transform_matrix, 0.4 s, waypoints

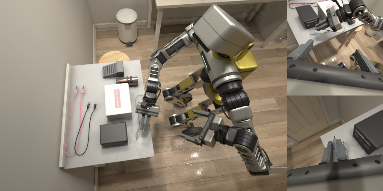R 453 238 102, 30 77 -56, 93 -36 1, 11. L 271 284 239, 57 -55 -61, -68 -73 2, 110. Base. Camera 513 424 903, -10 -41 -91, -98 17 3
right matrix: 0.200 0.931 0.304 0.453 0.525 -0.364 0.769 0.238 0.827 0.006 -0.562 0.102; gripper: 0.011
left matrix: 0.459 -0.684 0.567 0.271 -0.407 -0.729 -0.550 0.284 0.790 0.022 -0.613 0.239; gripper: 0.110
base: 0.000 0.000 0.000

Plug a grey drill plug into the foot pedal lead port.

right matrix: 0.324 0.811 0.488 0.456 0.458 -0.585 0.669 0.154 0.828 0.007 -0.561 0.140; gripper: 0.000
left matrix: 0.459 -0.684 0.567 0.271 -0.407 -0.729 -0.550 0.284 0.789 0.022 -0.613 0.239
